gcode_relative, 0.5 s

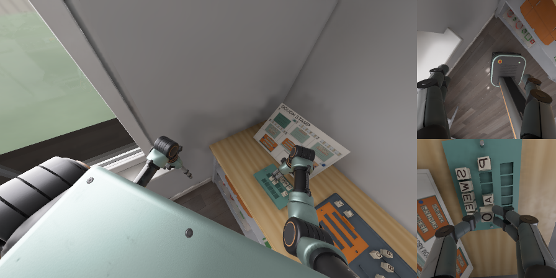R 538 -222 93, 0 0 -100, -73 69 0, 17, tips 0 -17 145, 12 17 146, -12 18 146. L 322 291 154, 0 0 -100, 0 -100 0, 126, tips 0 75 145, 12 -74 147, -12 -74 147. Base. Camera 120 29 844, 54 23 -81, 39 -92 0

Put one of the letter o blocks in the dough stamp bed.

T1 G91 G1 X15.3 Y27.5 Z-18.1 A-0.1 B0.2 C3.7 S2.1
